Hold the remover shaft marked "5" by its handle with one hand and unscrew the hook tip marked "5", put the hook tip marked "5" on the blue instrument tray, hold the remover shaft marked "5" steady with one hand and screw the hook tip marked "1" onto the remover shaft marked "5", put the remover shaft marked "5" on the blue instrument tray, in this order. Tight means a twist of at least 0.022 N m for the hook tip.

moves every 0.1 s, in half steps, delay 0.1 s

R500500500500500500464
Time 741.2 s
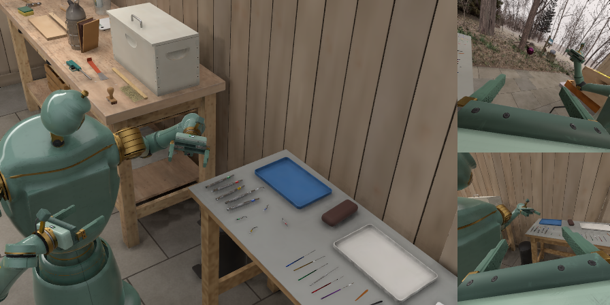C535 R407745526557507582581481445110e331797497 L469765614496507400401483502110e418803694

R510512499505504508500
R527532498512510519500
R539546497516514528500 L499498502
R544552496517516531500
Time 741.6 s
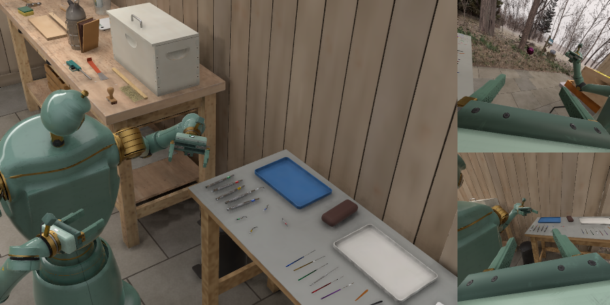C535 R412750526561508579579495439074e331799498 L469765614496507400402483502110e418803694

R544550496518516529500
R543552495518516529500
R541552497518514529500
R541550497518516529500
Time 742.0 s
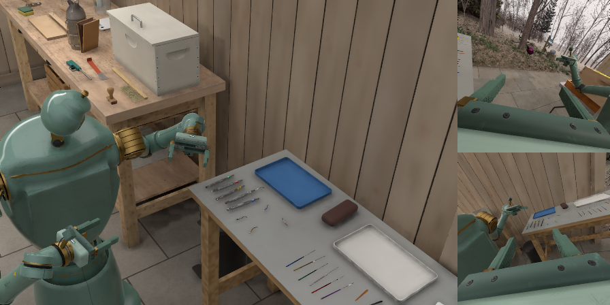C535 R421761525567512573571520432074e332802501 L469765614496507400402483502110e418803694

R541552497517516531500
R540552496517516531500e513512513
R543552495518516529500e517512515
R541552497518516529500e518510513
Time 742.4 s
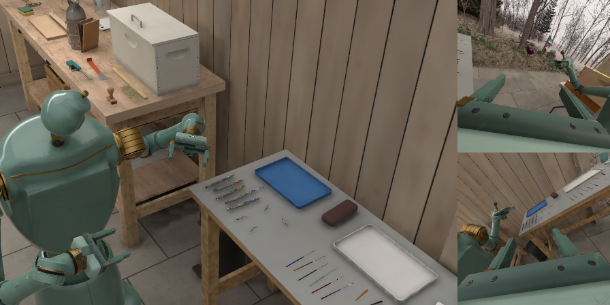C535 R430772524572519567556543429074e334805503 L469765614496507400402483502110e418803694

R540552496517516531500
R540552496517516531500
R540550496518516529500
R540552498518514529500
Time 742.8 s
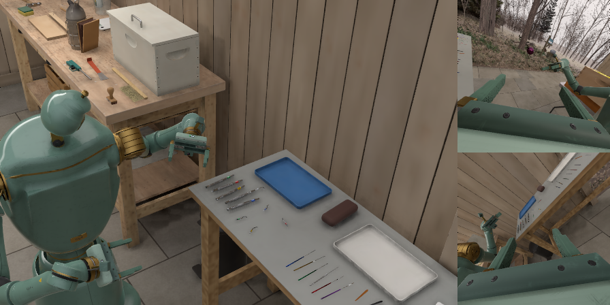C535 R439783523574526562536562431074e338806505 L469765614496507400402483502110e418803694

R541552497517516531500
R540552496515516530500
R539552497516516528500
R539552497518516529500
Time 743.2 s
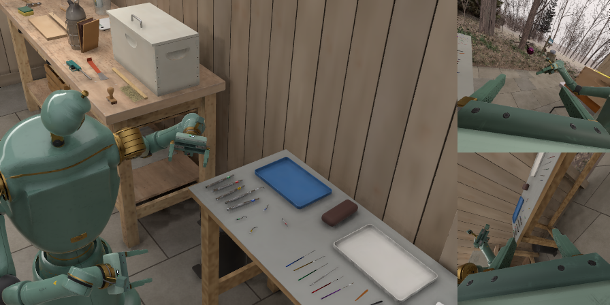C535 R448794522574535558514576437074e343806507 L469765614496507400402483502110e418803694

R530538497513512522500
R513516498506506510500
hold
hold
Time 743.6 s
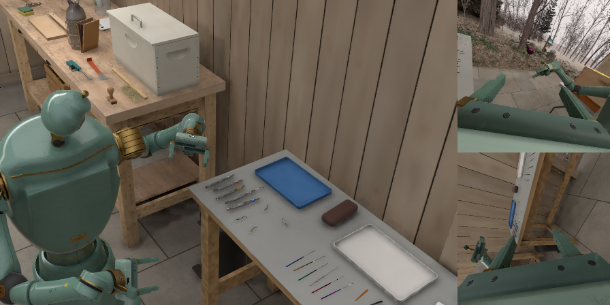C535 R452799522573539556503581441074e346805508 L469765614496507400402483502110e418803694

hold
hold
L501496498498500499500
L505492496496498500500e502498501
L509486496493496500500e502494504
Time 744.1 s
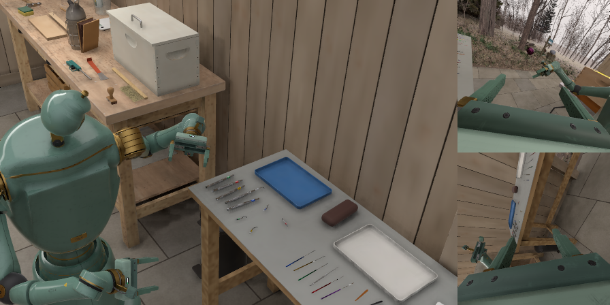C535 R452799522573539556503580441074e346805509 L470765614497506400401483502110e418803694

L513480494490496501500e504494505
L517474491486494501500e507494504
L522470490482492503500e506492506
R500500500 L527466490479490504500e510492503
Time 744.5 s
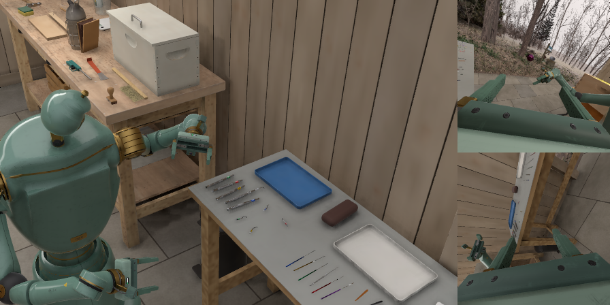C535 R452800522573539556503580441074e346805508 L473760612501497400402482500110e420802695

L533462492478488506500e509492505
L539458493476486509500e512488507
L545458494472484511500e515484506
L551458496471482513500e514486508
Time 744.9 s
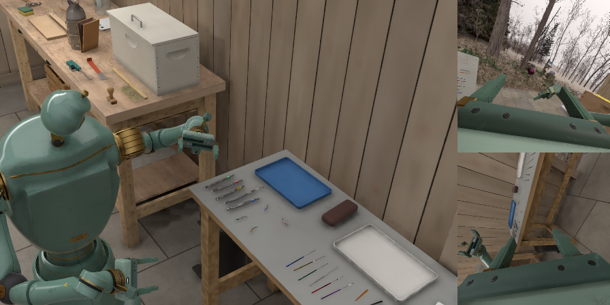C535 R452800522573539556503580441074e346805508 L481751610511480403403476494110e423799697

L560462501471478518500e512488507
L570468504471474522500e515486506
L577476508472472528500e516482507
L583488512473470533500e518480509
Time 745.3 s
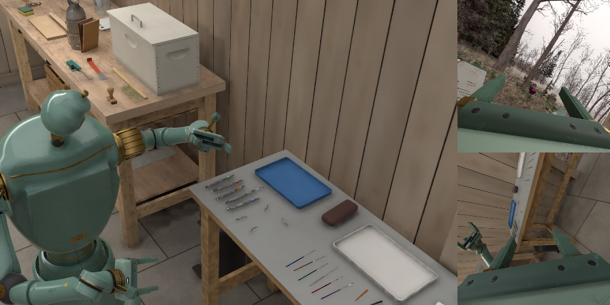C535 R452800522573539556503580441074e346805509 L496745611531464412410460485110e426795698

L590502517476466537500e519480507
L597522521478462541500e518480509
L597540525483460544500
L595562529490458548500
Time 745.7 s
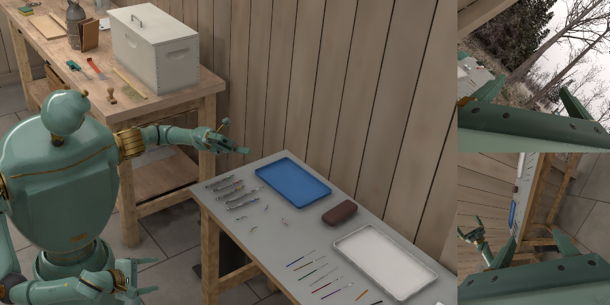C535 R452800522573539556503580441074e346805509 L515749615561465429431433473110e431791700

L589580534495456551500
L577600539502454552500e523478504
L563618542508454553500e523486500
L547630546514454555500
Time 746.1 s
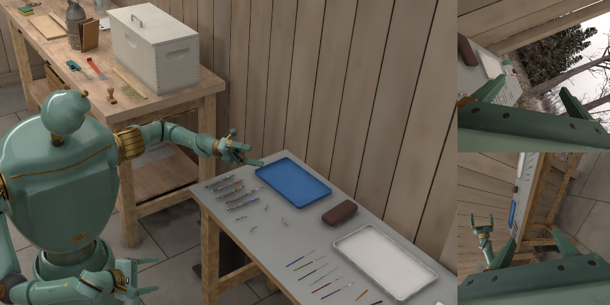C535 R452800522573539556503580441074e346805508 L532769622588493454470415457110e436787700

L528636551520456556500
L509628559525458552500
L499598564526458546500
L494566552520462545500e537486492
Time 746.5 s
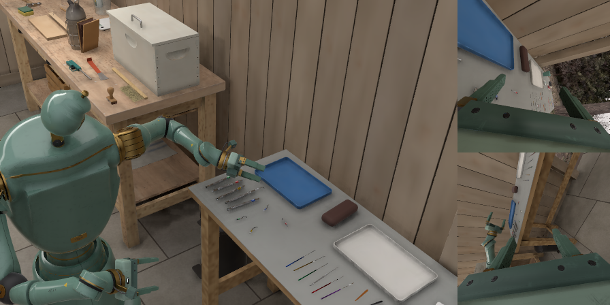C535 R452800522573539556503580441074e346805508 L535794634594531485517421442110e441781701

L487546534516468544500e546492485
L478538522516474544500e551488481
L471530518521480543500e551484481
L467518516524486538500e546484481
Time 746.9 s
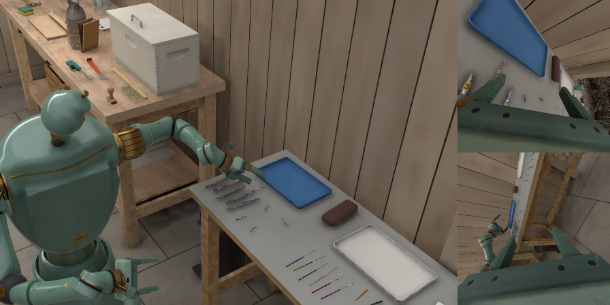C535 R452799522573539556503580441074e346805509 L531803640581559507550439439110e450779698

L467510513526490534500e544484482
L466502510527496532500e542480481
L470496508527500530500e539480481
L473490507527504525500e535482481
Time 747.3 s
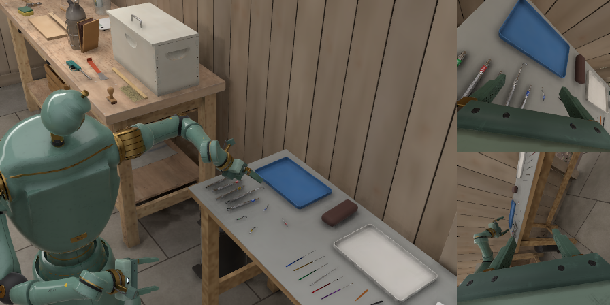C535 R452800522573539556503580441074e346805508 L524804642565573523564464432110e458776694

L476484505527506521500e531484483
L482482503525508517500e527490481
L487480502521508515500e524486487
L490482501520508514500e523490486
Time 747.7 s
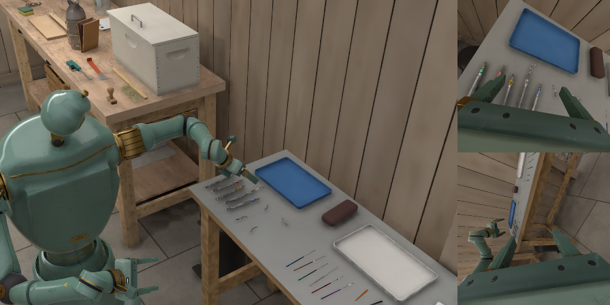C535 R452799522573539556503580441074e346805509 L521800643557576533563485424110e463773691

L493482500517508510500e518488490
L496482500515508506500e515488490
L496488500511508504500e510496492
L498490499507506504500
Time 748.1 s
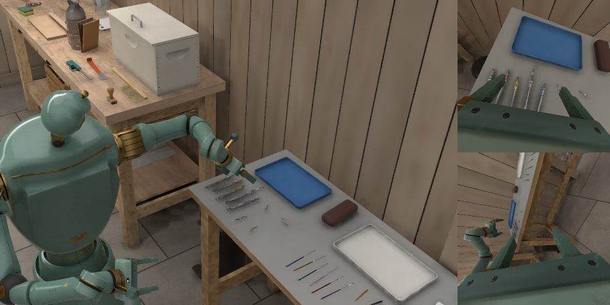C535 R452799522573539556503580441074e346805508 L520797643554575538559498419110e466772689

L498494499503504502500
hold
hold
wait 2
R500500500e502498508 L500500500e501494498
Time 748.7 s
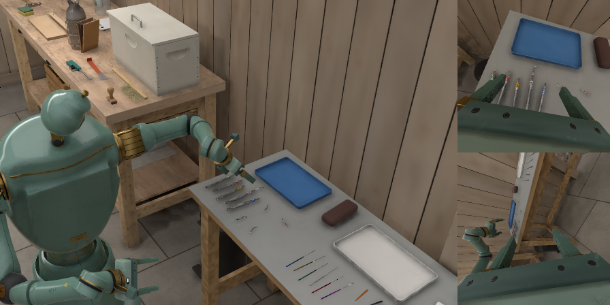C535 R452800522573539556503580441074e346805509 L519796643554575538557500418110e467771689

R500502500e501490514 Le500490500
Re498480515 L499500502e499484502
Re495474516 L499500502502500501500e499478502
R497502501e494470518 Le499474502
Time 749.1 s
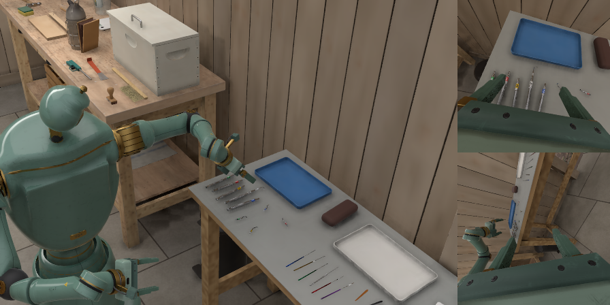C535 R452800522573539556503580441074e346802512 L520797643554575538558500418110e467768689

Re495466520 L498500499500500500500e498470503
Re497462521 Le497466505
R499500502e497460521 Le499462506
Re498460520 Le500460504
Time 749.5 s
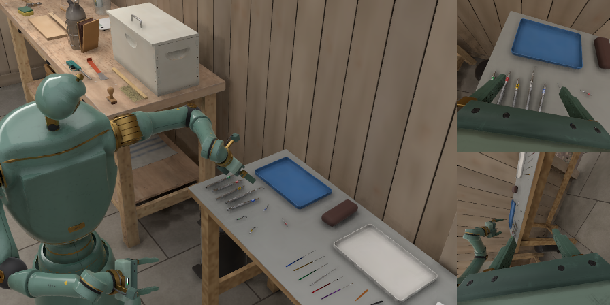C535 R452800522573539556503580441074e345794516 L520797643554575539558500418110e467761690

R499500502e500460519 Le501458503
R497498501e501462517 Le501460503
Re502466515 Le502466501
Re502474513 L500496500e502472501
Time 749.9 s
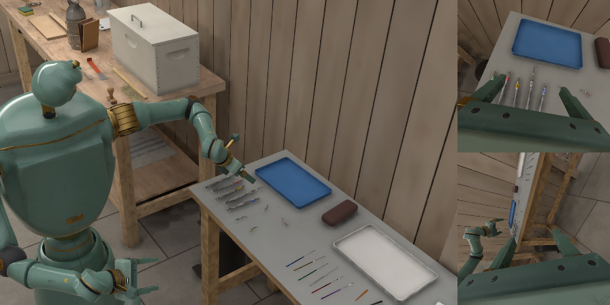C535 R452800522573539556503580441074e345786520 L519797643554575539558501418110e467752690

R500498500e502480508 Le502478501
Re502486504
L497498501
hold
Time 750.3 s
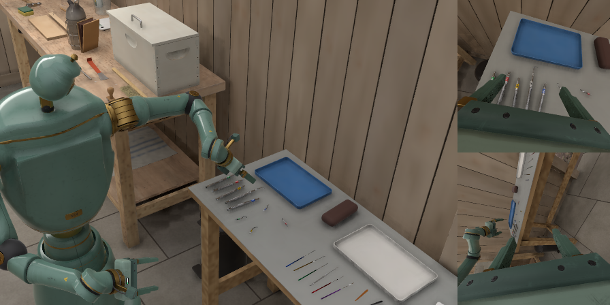C535 R452800522573539556503580441074e345783521 L520796643554575539558500418110e467749690

hold
L500498500
hold
L500502500500500500460
L500518500498500499460
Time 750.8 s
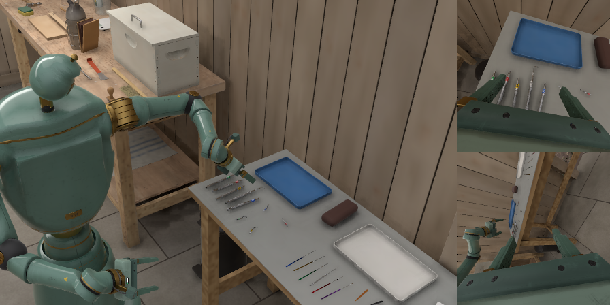C535 R452800522573539556503580441074e345783521 L520797643554575538558500418099e467749690

L499538502498500499460
L499544502500500500475
L499540502499500502500
L500524500
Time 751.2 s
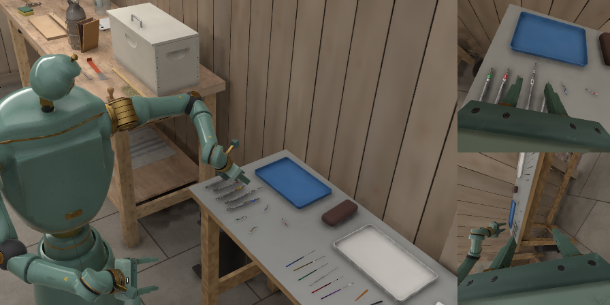C535 R452800522573539556503580440074e345783521 L520805643554575538558500418045e468749689

hold
hold
hold
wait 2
L513518510500500500483
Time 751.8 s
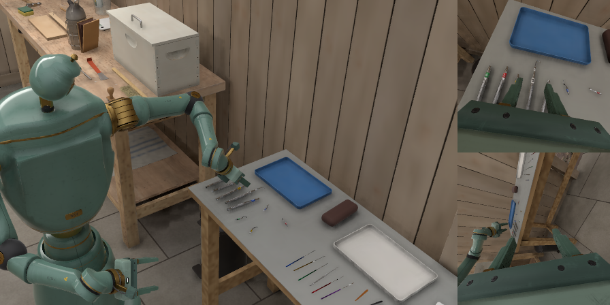C535 R452800522573539556503580441074e345783521 L520806643554575538558500418045e468749689

L526540518501498498500
L534548520
L534546518
L524540514
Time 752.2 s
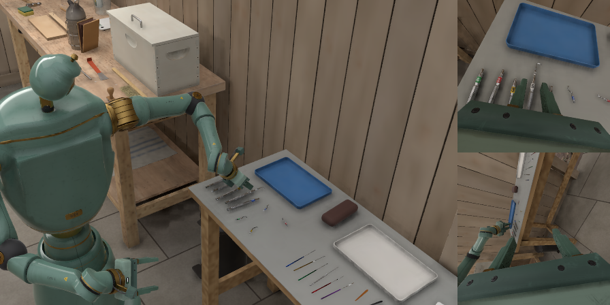C535 R452800522573539556503580440074e345783521 L526816647554575539559500419028e470748687

L513532510e512488488
L507524504498500499500e511488490
L503516502e510488492
L502510501e505494496
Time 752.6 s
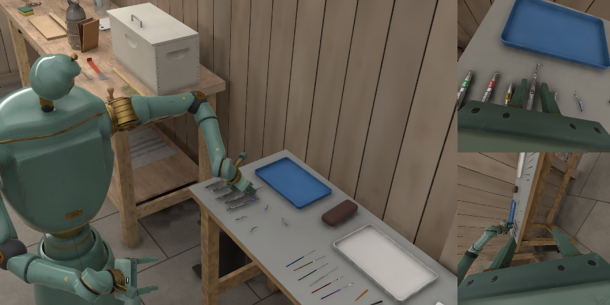C535 R452800522573539556503580441074e345783521 L528821648554575539559500419028e473745685

L500504500
hold
hold
L500500500500500500472
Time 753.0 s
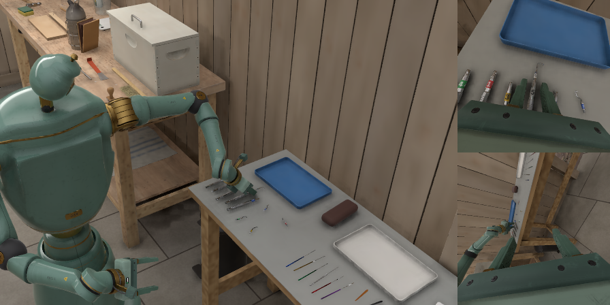C535 R452799522573539556503580440074e345783521 L528822648554575538558499419028e473745685

hold
hold
hold
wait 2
R499500502500500500466 L491464483496502500500
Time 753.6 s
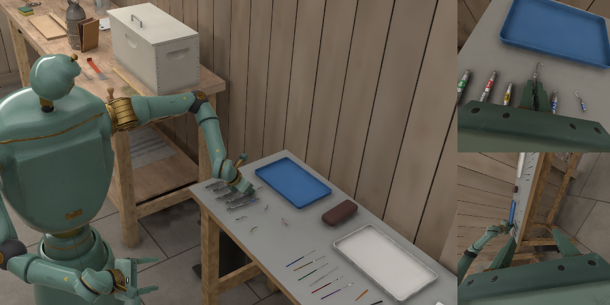C535 R452799522573539556503580441074e345783521 L528822648554575539558500419007e473745685

L484432467490504497500
R497498501 L479436457481506493500
L479458450474510489500
L479472441468512488500
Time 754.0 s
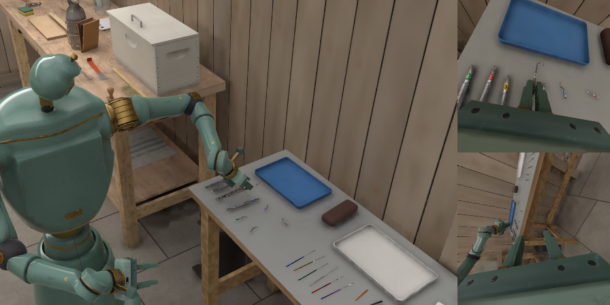C535 R452800522573539556503580441040e345783521 L525811640559577526554487417007e467751690

L474476434465512488500
L468480425465512488500
L465484418467514489500
L463490413467514489500
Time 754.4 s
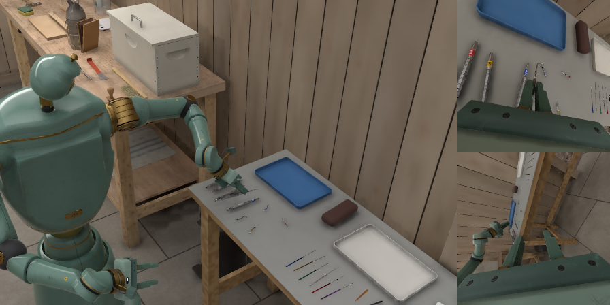C535 R452800522573539556503580441040e345783521 L519807624566575502545462419007e463755692

L459492408465512488500
L458494403465512488500
L454496401465514488500
L454498398465514488500
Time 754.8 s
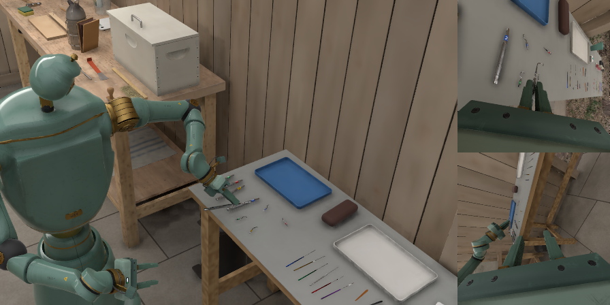C535 R452800522573539556503580441040e345783521 L510806604572566479534440427007e467758687

L452498397465514488500
L451500394466514491500
L450500393466514491500
L449500395465514488500
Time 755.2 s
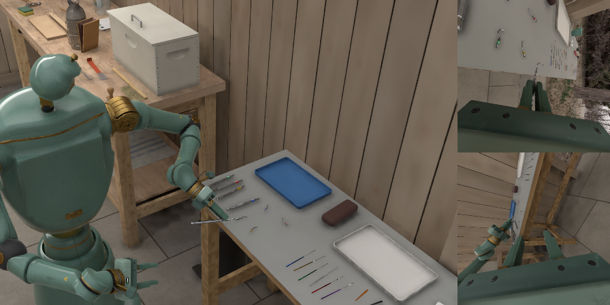C535 R452800522573539556503580440040e345783521 L501806583574553458523422442007e464775678

L449500395465514488500
L450498396465514488500
L449496398465514488500
L448496399467514489500
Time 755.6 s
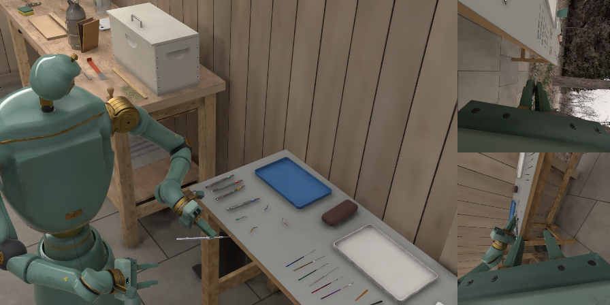C535 R452800522573539556503580440040e345783521 L491805560573534441511408461007e456790665

L451496403467512489500
L455494411467512489500
R502498501 L459492420469512489500e478526447
R514486504 L461490428473512491500e483518450
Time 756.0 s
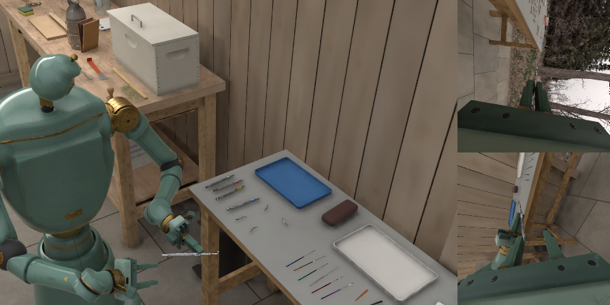C535 R452800522573539556503580441040e345783521 L481804541569513429501401483007e449799652

R528478507 L466490440477510491500e484516456
R535488516 L479494464484508495500
R533504519 L491500488494504499500
R521506515
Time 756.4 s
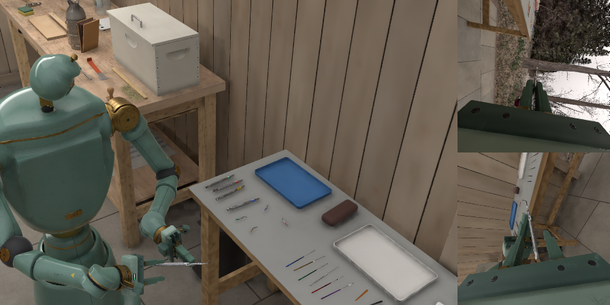C535 R458798525573539556503580441040e351780522 L477803533566502425496400495007e447801646

hold
hold
hold
hold
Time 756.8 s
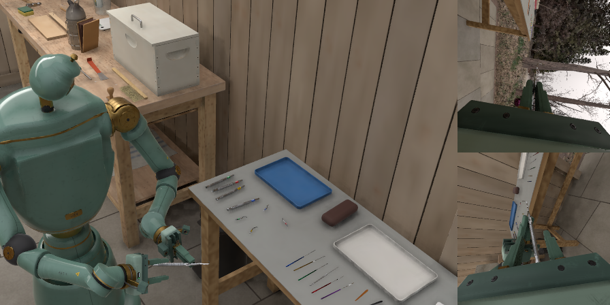C535 R459798525573539556503580440040e352779523 L477803533566502425496400494007e447801646

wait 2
R515506514499500497484
R533510527
R542512535500502496500
R539512532
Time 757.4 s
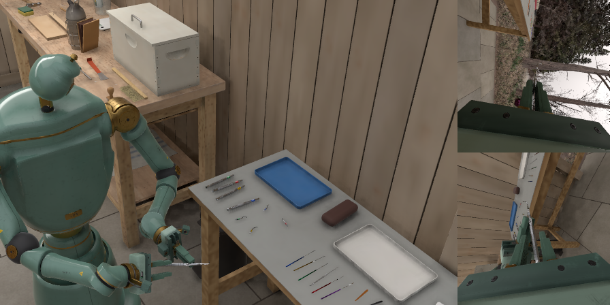C535 R464799529573538556504580440024e357779526 L477803533566502425496400494007e447801646

R529510526499502497500
R519506516 L500498500
hold
hold
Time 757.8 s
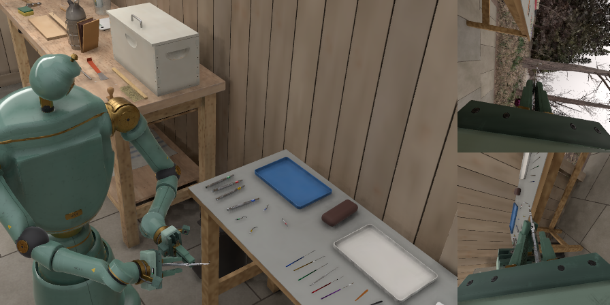C535 R469802533575537555505580440024e360778529 L477803533566502425496400494007e447801646

R500498500
R500498500500500500496
hold
hold
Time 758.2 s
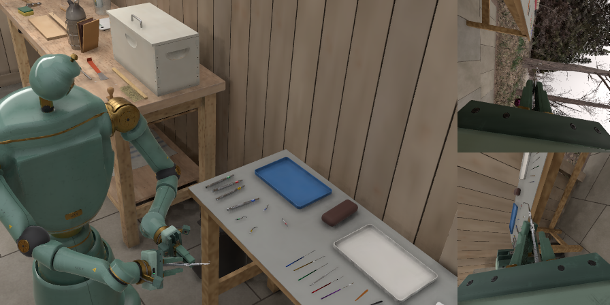C535 R469801533575537555505580440020e360778529 L477803533566502425496400494007e447801646

R499500502500500500480
hold
hold
hold
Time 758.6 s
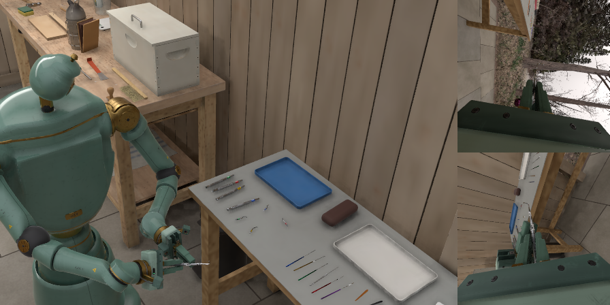C535 R469802533575537555505580440009e360778529 L477803533566502425496400494007e447801647

hold
hold
L500498500500500500533
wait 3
L486500515
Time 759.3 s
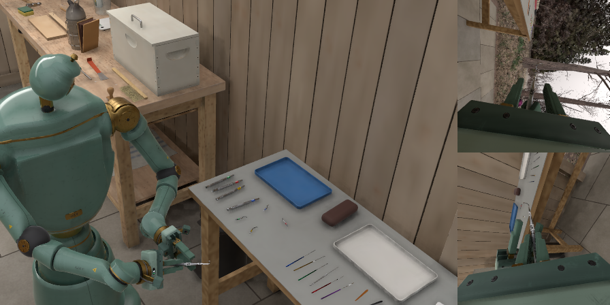C535 R469802534575537555505580440009e360778530 L477803533566502425496400494040e448801646

L464498541
L447496562
L442496566
L442498566
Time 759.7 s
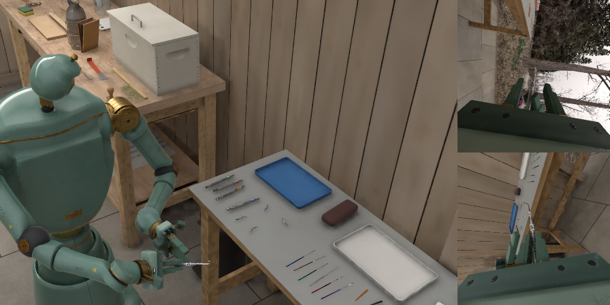C535 R469802534575537555505580440009e360778530 L469802542566502425497400494040e443802657

L443498564e475494557
L456496551e482492543
L477496526e489496522
L493498508e495500504
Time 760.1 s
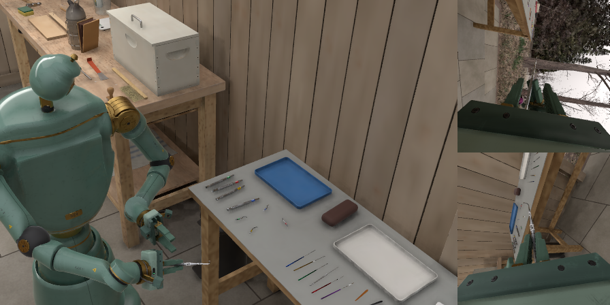C535 R469801534575537555505580440009e360778529 L459802553566502425497400494040e439800666

hold
hold
R480484486490490494500 L500498500500500500534
R464470471478480489500 L500500500
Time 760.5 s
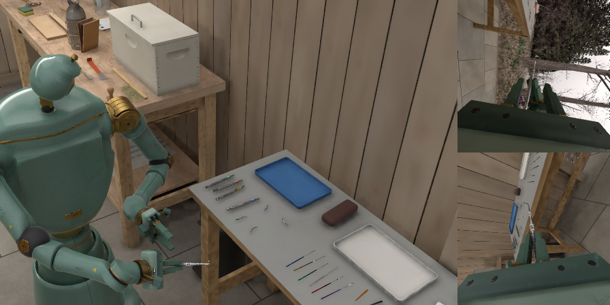C535 R469801534574537556505580440009e360778528 L459802554566502425497400494044e439801666

R456466464475474487500
R455466466475472487500
R457464467473474486500
R455464466472474488500
